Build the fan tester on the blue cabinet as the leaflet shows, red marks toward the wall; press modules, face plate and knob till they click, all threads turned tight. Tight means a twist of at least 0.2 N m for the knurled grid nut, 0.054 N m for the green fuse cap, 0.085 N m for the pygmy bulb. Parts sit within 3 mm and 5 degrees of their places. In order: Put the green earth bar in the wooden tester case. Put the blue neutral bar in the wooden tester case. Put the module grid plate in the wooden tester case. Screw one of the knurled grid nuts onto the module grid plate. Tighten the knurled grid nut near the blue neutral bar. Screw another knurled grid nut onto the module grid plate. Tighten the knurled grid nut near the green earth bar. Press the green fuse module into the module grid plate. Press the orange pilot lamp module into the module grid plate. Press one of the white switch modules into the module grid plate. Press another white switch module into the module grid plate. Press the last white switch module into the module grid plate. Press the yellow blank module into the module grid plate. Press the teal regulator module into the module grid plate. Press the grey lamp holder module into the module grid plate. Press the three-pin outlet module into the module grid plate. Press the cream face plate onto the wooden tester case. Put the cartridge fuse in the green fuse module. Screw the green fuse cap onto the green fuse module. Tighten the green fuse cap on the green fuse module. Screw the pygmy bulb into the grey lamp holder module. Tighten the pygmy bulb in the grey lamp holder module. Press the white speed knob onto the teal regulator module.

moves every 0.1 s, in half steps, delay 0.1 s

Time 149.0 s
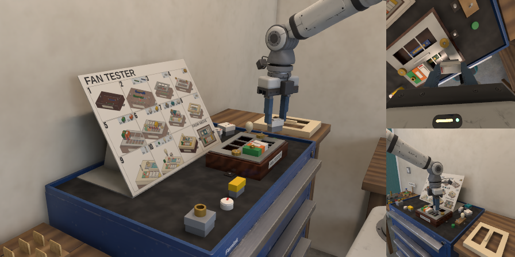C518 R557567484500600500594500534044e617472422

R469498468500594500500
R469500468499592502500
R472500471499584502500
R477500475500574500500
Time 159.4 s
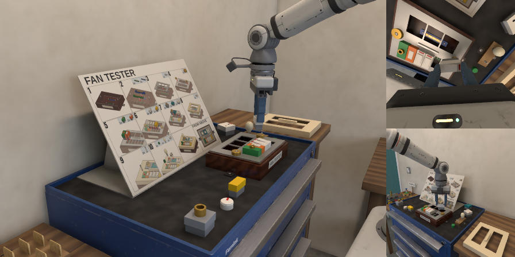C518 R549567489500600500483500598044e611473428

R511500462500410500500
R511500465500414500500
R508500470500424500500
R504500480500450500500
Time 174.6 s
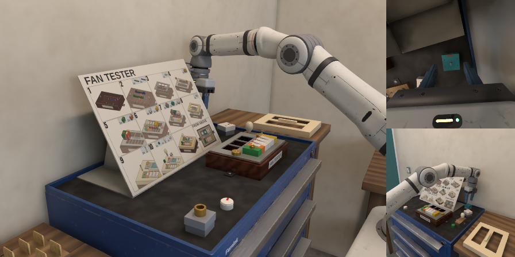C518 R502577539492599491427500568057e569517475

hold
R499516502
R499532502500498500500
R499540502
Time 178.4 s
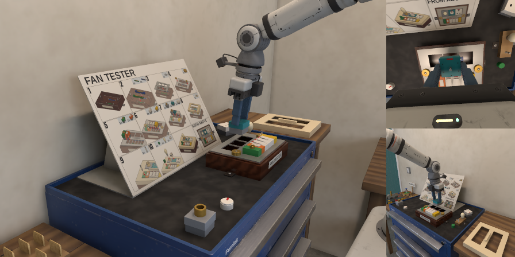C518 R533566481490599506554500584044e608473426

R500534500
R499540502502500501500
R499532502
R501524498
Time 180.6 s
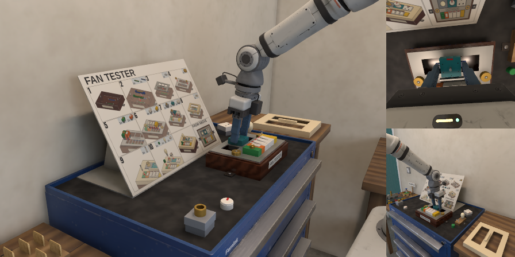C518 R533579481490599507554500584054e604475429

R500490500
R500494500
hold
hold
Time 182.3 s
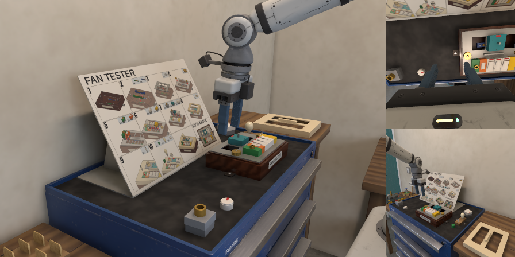C518 R520561441495600505552499585057e608473417

R461502377
R462504375495498496500
R461516377495498496500
R459532378495498496500
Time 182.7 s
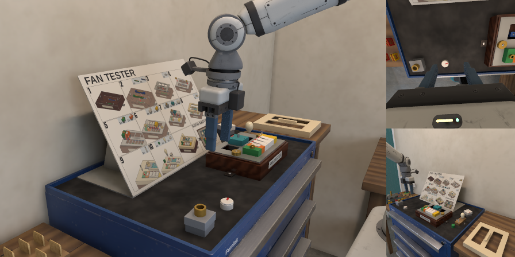C518 R512562415497600503550499586057e601474412

R464556388495498496500
R470568403495498496500
R479558435
R489538464
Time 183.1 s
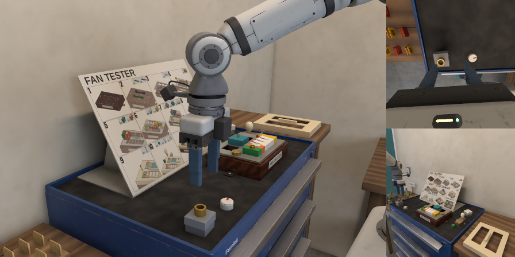C518 R505573394500600501549499587057e589478406

R496516486
R500506497
hold
hold
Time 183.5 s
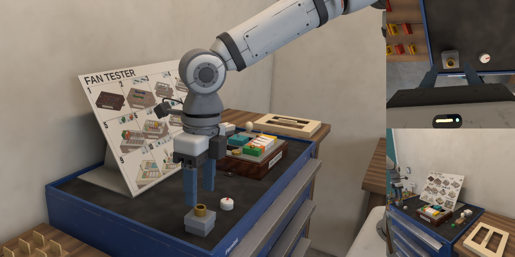C518 R504576391500600501549499587057e588479406

R500522500
R501544498500498500500
R501552498
R500542500
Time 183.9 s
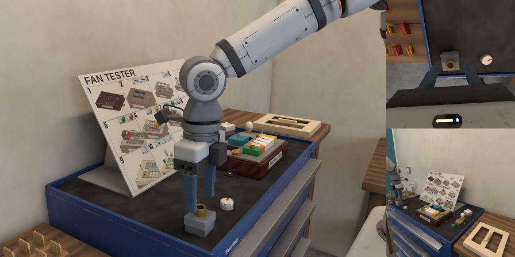C518 R504582391500600501548499587057e585480405

R502532501
R500522500
R500512500
hold
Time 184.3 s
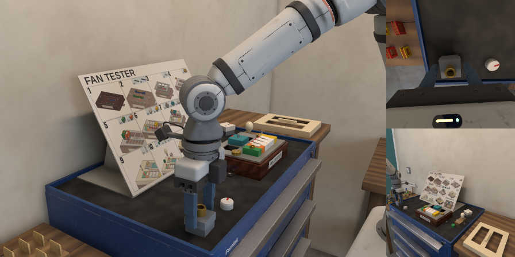C518 R504588391500600501548499588057e583481405

hold
R500500500500500500480
hold
hold
hold
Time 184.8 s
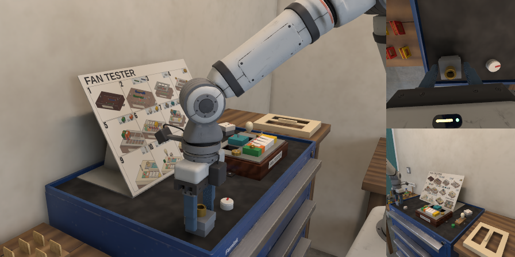C518 R504589391500600501548499588051e583481405

hold
hold
hold
R500500500500500500491
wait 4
R500488500
R502472501
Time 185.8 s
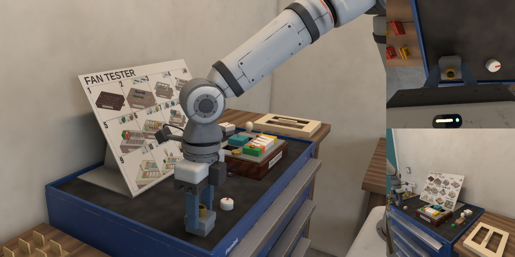C518 R504588391500600501548499588044e583481405

R505444512500494500500
R509420529500484500500
R516416561500466500500
R524432592500450500500
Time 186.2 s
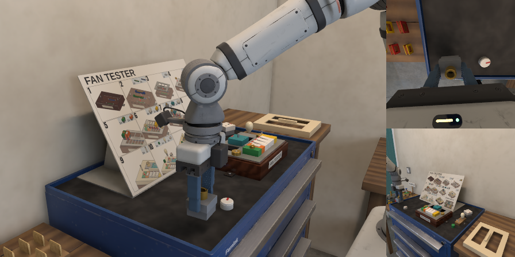C518 R505576395500600500541500591044e591477408

R530460615500440500500
R533484625500434500500
R534496626501432498500
R536500628503432500500
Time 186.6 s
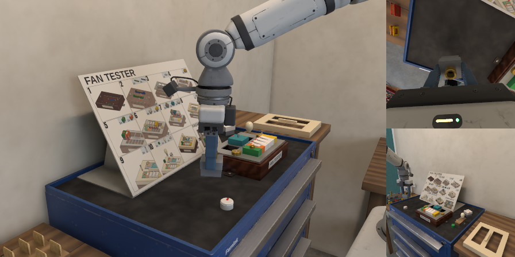C518 R512568419500600499498501600044e599475415

R536500628503432500500
R534502629503432500500
R534502629503430500500
R534502626502432501500
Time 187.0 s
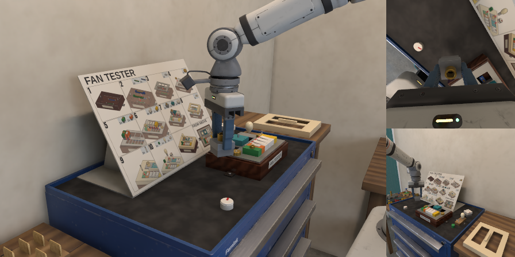C518 R519568445500600499451501587044e602474421

R533500618502438501500
R528502603503446500500
R518502571503462500500
R509500539501478498500
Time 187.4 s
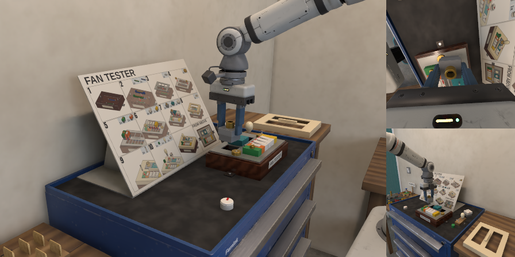C518 R525568468500600499419500559044e601475427

R504500514
hold
hold
hold
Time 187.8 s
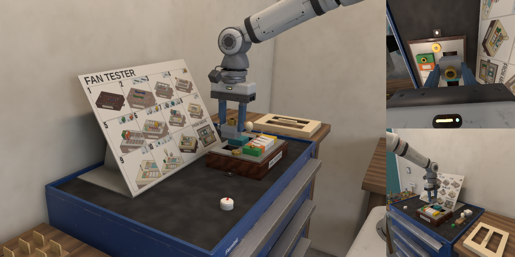C518 R526568471500600500416501554044e601475427

R500518500
R500534500
R500540500
R500532500
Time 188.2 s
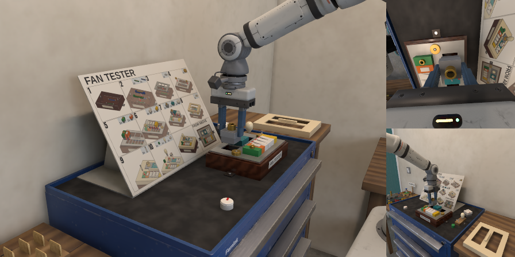C518 R526574471501600499416501554044e599476429

R500522500
R500518500
R500516500
R500518500
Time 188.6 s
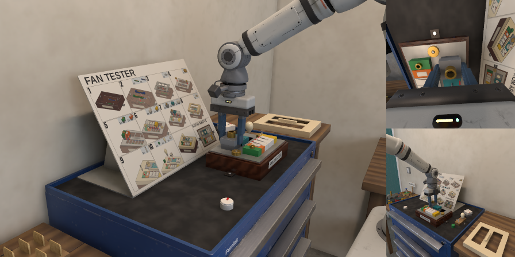C518 R526579471500600499416501554044e597476430

R500516500
R500516500
R500516500
R500522500
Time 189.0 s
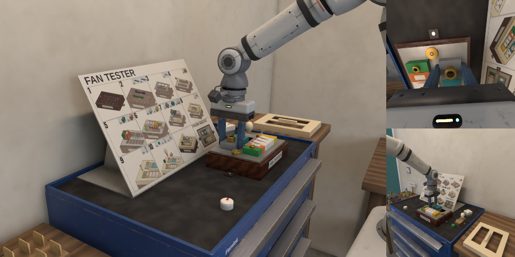C518 R526581471500600500416500554044e597477430

hold
hold
R500512500
R500506500
R500504500
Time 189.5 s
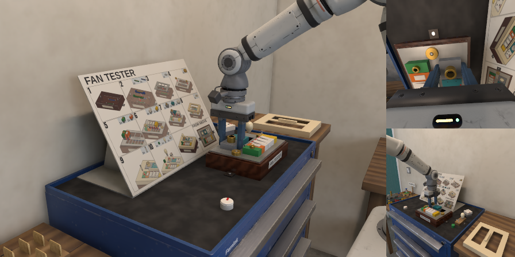C518 R526581471500600500416500554044e597477430

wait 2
R500504500500500500510
hold
R500502500
R500498500
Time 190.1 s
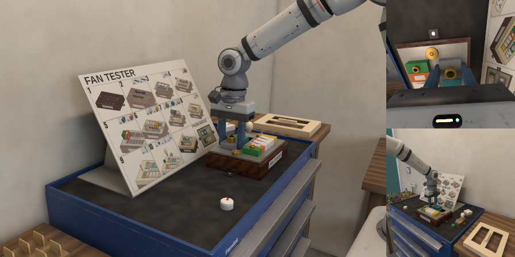C518 R526581471500600500416500554053e597477430

R500492500
R500492500
hold
hold
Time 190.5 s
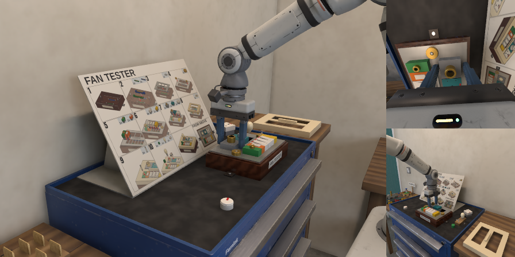C518 R526580471500600500416500554054e597477430

hold
R500486500500500500497
R500470500
R500450500
R502444504500504500506
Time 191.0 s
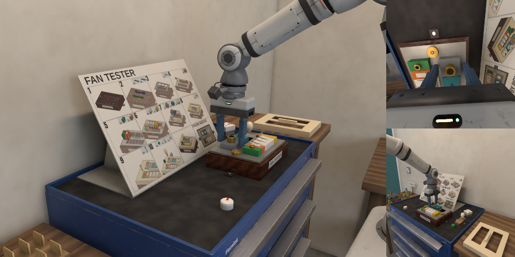C518 R526576471500600500416500554051e599476429

R502462523500520500500
R502484547500538500500
R500498577498564499500
R502500599500584500500
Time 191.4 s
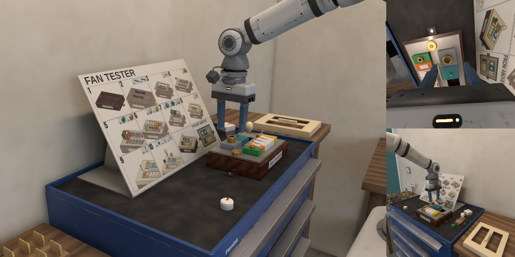C518 R526569480500600500433500575057e598477432

R505502612500594500500
R505502615500596500500
R505500615500596500500
R505500615501596498500
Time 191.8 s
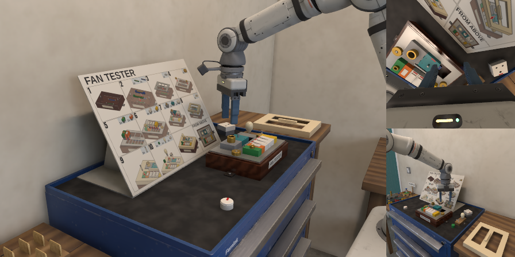C518 R527569504500600499496501600057e593482444

R506502613501596498500
R505508612500596500500
R504530606502590501500
R505550593500580500500
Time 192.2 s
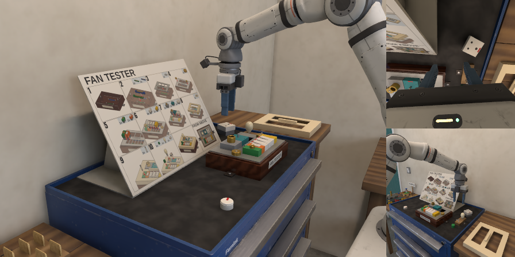C518 R528571525500600499554501584057e587491459

R502552565500556500500
R501538535503532500500
R502518513503512500500
hold
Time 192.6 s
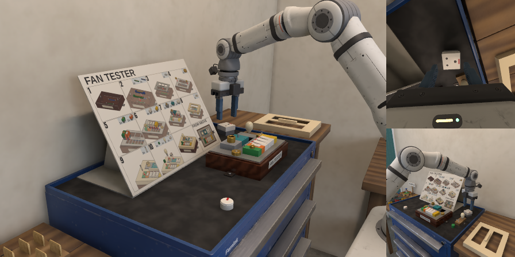C518 R529580537500600500580500560057e585497466

hold
hold
hold
hold
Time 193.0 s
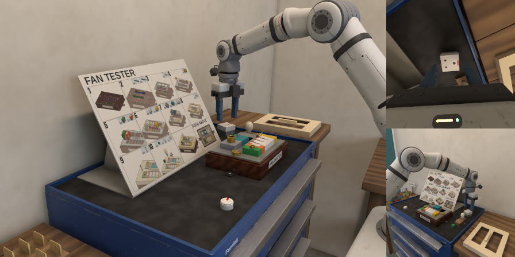C518 R529580537500600500580500560057e585497466

R498522499
R498540499
R498542499
R500528500
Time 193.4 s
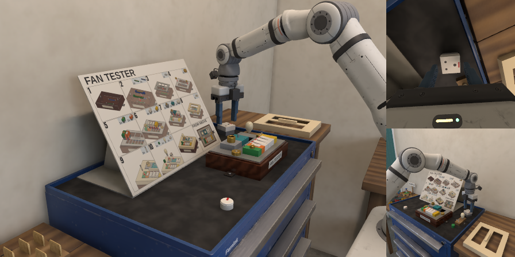C518 R529586537500600500580500560057e584498467

R501514498
hold
hold
R501498498500500500480
